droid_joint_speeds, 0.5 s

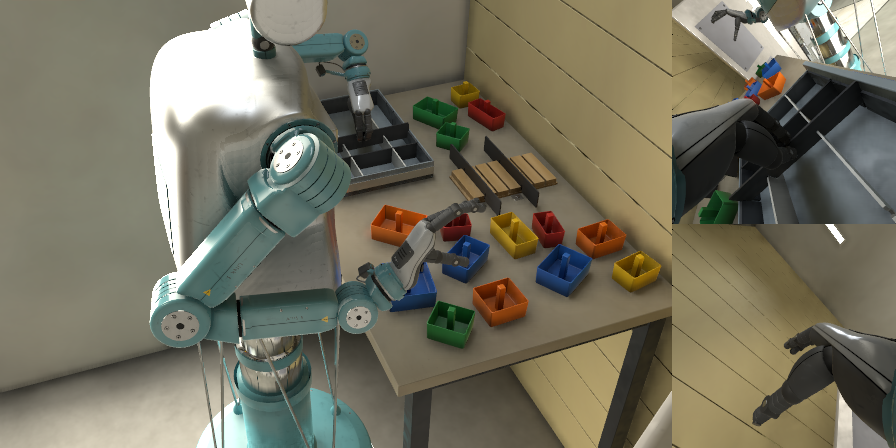R joints -47 -2 12 139 -6 35 17, 307 -269 292, 99 0 -10, 10 0 99, 96, tips 15 -12 123, 21 106 124, 4 106 125. L joints 19 59 -18 74 104 -89 -103, 365 425 63, 0 -10 -100, 6 99 -10, 0, tips 16 -39 124, 21 -53 125, 4 -52 125. Torso joints 357. Base. Camera -184 -1142 1107, 23 75 -62, 95 -31 -3

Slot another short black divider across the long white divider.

[0.00, 0.00, 0.00, 0.00, 0.00, 0.00, 0.00, 0.00, 0.000, 0.000, 0.000, 0.000, 0.000, 0.000, 0.000, 0.000, 0.000, 0.01, -0.05, -0.02, -0.08, -0.04, 0.01, -0.06, 1.00, 0.000, 0.000, 0.000, 0.000, 0.000, 0.000, 0.000, 0.000, 0.000, 0.000, 0.000, 0.000, 0.000]
